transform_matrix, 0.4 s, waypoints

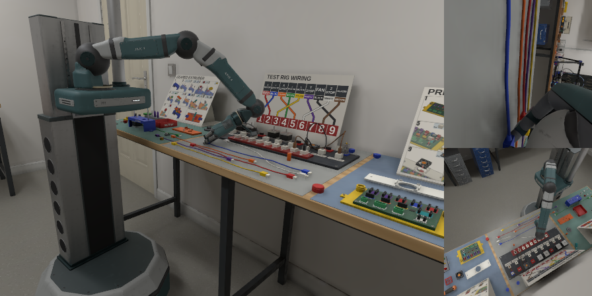R 345 312 12, -77 0 -64, 0 -100 1, 2, tips 15 35 124, 15 61 127, 7 43 73. Base. Camera 1061 -522 297, -59 76 -27, 79 62 3
matrix: 0.640 -0.003 -0.768 0.345 -0.006 -1.000 -0.001 0.312 -0.768 0.005 -0.640 0.012; gripper: 0.002; thumb: 0.015 0.035 0.124; index: 0.015 0.061 0.127; middle: 0.007 0.043 0.073
base: 0.000 0.000 0.000

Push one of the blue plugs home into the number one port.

matrix: 0.645 0.012 -0.764 0.350 0.010 -1.000 -0.006 0.320 -0.764 -0.004 -0.645 0.052; gripper: 0.000; thumb: 0.017 0.047 0.120; index: 0.019 0.043 0.121; middle: 0.007 0.043 0.069
